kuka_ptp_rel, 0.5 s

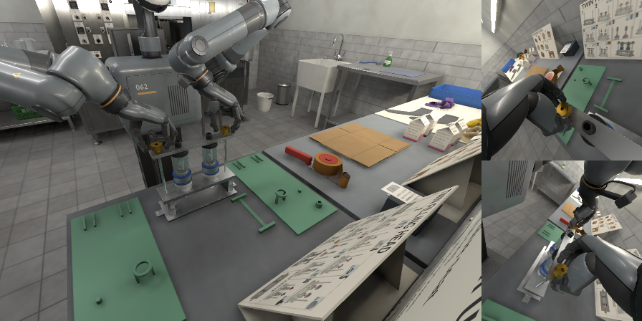R joints 125 98 -121 129 -39 53 125, 353 -106 242, -5 1 -100, 4 100 1, 36, tips 17 21 124, 26 73 125, 6 73 125, -13 41 66. L joints 133 62 -102 127 -75 99 -39, 353 106 243, -1 0 -100, -50 -87 0, 35, tips 17 -21 123, 26 -73 125, 6 -73 125, -13 -40 66. Torso joints 585. Base. Camera 891 -209 527, -68 49 -55, 56 83 4

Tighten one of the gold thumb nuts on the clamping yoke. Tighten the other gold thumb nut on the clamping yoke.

R: PTP_REL {A1 -6.34, A2 -24.84, A3 7.96, A4 -17.39, A5 7.95, A6 31.07, A7 -49.96}
R: GRIP(35.4)
L: PTP_REL {A1 -3.06, A2 -6.14, A3 -10.82, A4 -16.24, A5 26.94, A6 4.14, A7 44.89}
L: GRIP(35.7)
